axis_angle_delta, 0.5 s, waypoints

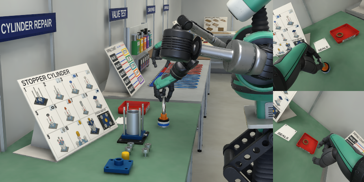R 444 -291 231, 0 0 -100, 100 -1 0, 22, tips 15 22 124, 15 73 126, 7 44 74, -10 40 66, -21 39 59. L 400 -76 120, 0 -31 -95, -100 0 0, 3, tips 15 -33 124, 16 -58 126, 7 -44 70, -10 -40 61, -21 -40 56. Base. Camera 178 1563 525, 20 -96 -22, -98 -20 0

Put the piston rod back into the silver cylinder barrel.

right position: 0.0 0.0 0.0; thumb: 0.0 0.0 0.0; index: 0.0 -0.1 0.0; middle: 0.0 0.0 0.0; ring: 0.0 0.0 -0.1; little: 0.0 0.1 -0.1
left position: -0.1 0.0 6.7; gripper: 0.0; thumb: 0.1 -1.1 -0.3; index: 0.2 1.3 -0.5; middle: 0.0 0.0 -0.5; ring: 0.0 -0.1 -0.5; little: 0.0 -0.1 -0.4
base: 0.0 0.0 0.0
